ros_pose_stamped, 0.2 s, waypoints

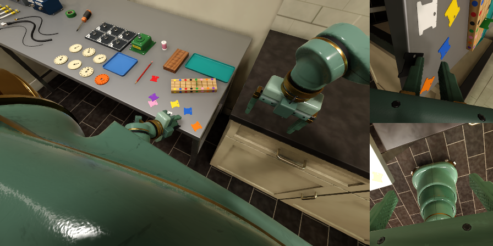R 405 -47 219, 0 0 -100, 0 -100 0, 110. L 347 237 26, 79 -15 -60, 59 -12 80, 24. Camera 91 34 606, 40 25 -88, 53 -85 0
right_pose: {position: {x: 0.4048, y: -0.0473, z: 0.2191}, orientation: {x: 1.000, y: 0.000, z: -0.001, w: 0.000}}
right_gripper: {position: 0.1100}
left_pose: {position: {x: 0.3466, y: 0.2369, z: 0.0259}, orientation: {x: 0.690, y: 0.568, z: 0.288, w: 0.344}}
left_gripper: {position: 0.0236}

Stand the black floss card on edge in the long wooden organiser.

right_pose: {position: {x: 0.4050, y: -0.0475, z: 0.2191}, orientation: {x: 1.000, y: 0.000, z: 0.000, w: 0.000}}
left_pose: {position: {x: 0.3424, y: 0.2365, z: 0.0344}, orientation: {x: 0.688, y: 0.569, z: 0.288, w: 0.348}}
left_gripper: {position: 0.0242}
